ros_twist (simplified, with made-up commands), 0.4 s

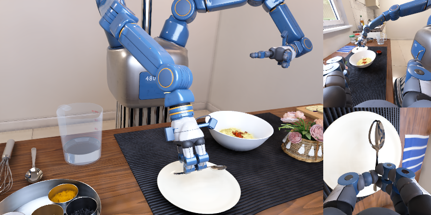R 745 -143 65, 50 5 -87, 86 -13 49, 0, tips 0 -10 107, 15 7 111, -15 7 111. L 425 369 257, 19 -97 -15, -98 -19 -2, 115, tips 0 72 116, 15 -71 117, -15 -71 117. Camera 1176 -427 411, -85 38 -36, 39 92 6

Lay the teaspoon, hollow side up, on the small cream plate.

right_twist: {linear: {x: 0.005, y: -0.008, z: -0.071}, angular: {x: 0.08, y: 0.00, z: -0.03}}
right_gripper: {position: 0.001}
right_thumb: {thumb_x: 0.000, thumb_y: 0.000, thumb_z: 0.000}
right_index: {index_x: 0.000, index_y: 0.000, index_z: 0.000}
right_middle: {middle_x: 0.000, middle_y: 0.000, middle_z: 0.000}
left_twist: {linear: {x: 0.000, y: 0.000, z: 0.000}, angular: {x: 0.00, y: 0.00, z: 0.00}}
left_gripper: {position: 0.115}
left_thumb: {thumb_x: 0.000, thumb_y: 0.000, thumb_z: 0.000}
left_index: {index_x: 0.000, index_y: 0.000, index_z: 0.000}
left_middle: {middle_x: 0.000, middle_y: 0.000, middle_z: 0.000}
